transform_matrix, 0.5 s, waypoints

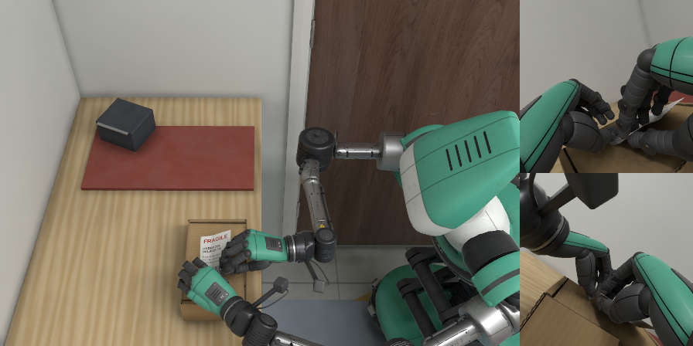R 757 -4 920, 80 -12 -58, 58 -9 81, 0, tips 15 40 124, 20 51 125, 4 51 125, -13 49 122, -28 49 109. L 813 -23 913, 15 -77 -62, -57 44 -69, 9, tips 16 -37 124, 21 -61 125, 4 -60 126, -13 -61 122, -28 -63 109. Base. Camera 885 689 2024, -19 -64 -75, -96 28 0
right matrix: 0.147 0.577 0.803 0.757 0.989 -0.087 -0.119 -0.004 0.001 0.812 -0.583 0.920; gripper: 0.000; thumb: 0.015 0.040 0.124; index: 0.020 0.051 0.125; middle: 0.004 0.051 0.125; ring: -0.013 0.049 0.122; little: -0.028 0.049 0.109
left matrix: -0.809 -0.567 0.155 0.813 -0.459 0.444 -0.770 -0.023 0.368 -0.694 -0.619 0.913; gripper: 0.009; thumb: 0.016 -0.037 0.124; index: 0.021 -0.061 0.125; middle: 0.004 -0.060 0.126; ring: -0.013 -0.061 0.122; little: -0.028 -0.063 0.109
base: 0.000 0.000 0.000

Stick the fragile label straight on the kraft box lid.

right matrix: 0.198 0.573 0.796 0.759 0.980 -0.116 -0.160 0.000 0.000 0.811 -0.584 0.919; thumb: 0.018 0.051 0.120; index: 0.020 0.045 0.123; middle: 0.004 0.049 0.125; ring: -0.012 0.047 0.121
left matrix: -0.808 -0.569 0.155 0.813 -0.460 0.445 -0.768 -0.023 0.368 -0.692 -0.621 0.912; gripper: 0.019; thumb: 0.014 -0.027 0.125; index: 0.021 -0.060 0.126
